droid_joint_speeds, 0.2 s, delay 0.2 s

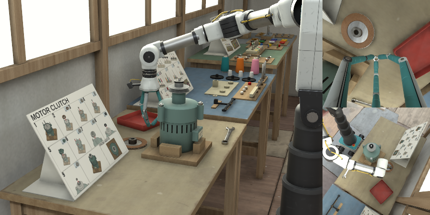R joints 73 41 -92 56 -94 71 -73, 636 -316 63, 0 0 -100, -4 -100 0, 13, tips 0 -13 199, 11 7 199, -11 6 199. Torso joints 405. Base. Camera 59 1417 696, 28 -91 -29, -96 -29 1

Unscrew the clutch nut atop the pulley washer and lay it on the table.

[-0.11, -0.09, 0.00, -0.18, 0.01, -0.11, -0.08, 1.00, 0.000, 0.000, 0.000, 0.000, 0.000, 0.000, 0.000, 0.000, 0.000, 0.000, 0.000, 0.000, 0.00]
